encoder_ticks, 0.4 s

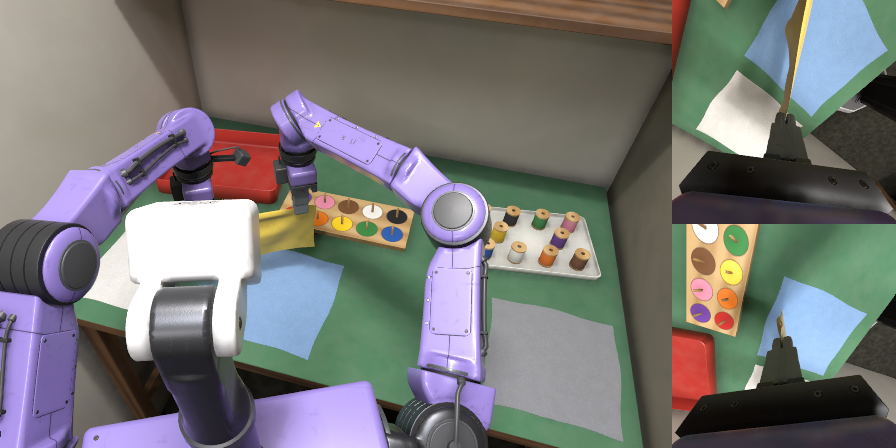R joints 122 23 63 69 87 110 90, 587 -140 992, 0 0 -100, -100 -8 0, 2. L joints 141 -9 24 64 19 -91 147, 572 46 992, 0 0 -100, -100 -8 0, 2. Torso joints 633. Base. Camera -162 -56 1699, 69 -15 -71, -19 -98 2
3441,2306,2770,2833,3037,3294,3067,2,3648,1942,2317,2776,2263,1010,3726,2,633,0,0,2048

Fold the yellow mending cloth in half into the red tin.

3434,2301,2767,2819,3038,3295,3057,5,3631,1936,2315,2753,2266,998,3730,0,633,22,0,2048
